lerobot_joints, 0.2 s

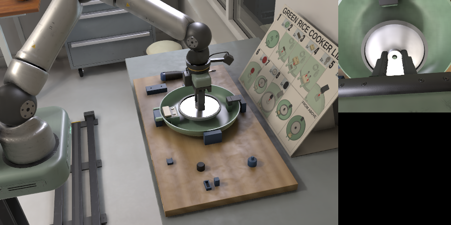R joints -48 50 -68 101 51 66 -37, 557 23 73, 0 0 -100, 0 -100 0, 27. Torso joints 486. Camera 349 -932 778, 9 79 -60, 98 -17 -7
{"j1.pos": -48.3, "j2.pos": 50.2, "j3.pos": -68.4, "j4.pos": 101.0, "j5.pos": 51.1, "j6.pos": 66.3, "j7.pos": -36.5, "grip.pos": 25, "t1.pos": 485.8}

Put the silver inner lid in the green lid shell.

{"j1.pos": -48.0, "j2.pos": 50.6, "j3.pos": -67.7, "j4.pos": 101.3, "j5.pos": 51.5, "j6.pos": 65.5, "j7.pos": -36.8, "grip.pos": 16, "t1.pos": 485.8}
